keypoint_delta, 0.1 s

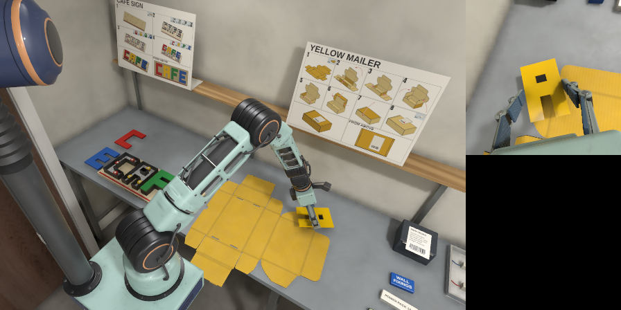R 361 921 713, 43 90 0, 0 0 -100, 89. Base. Camera 1760, 3 66 75, 100 -5 0

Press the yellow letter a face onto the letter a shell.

R440497514491501494506499517 B500500500
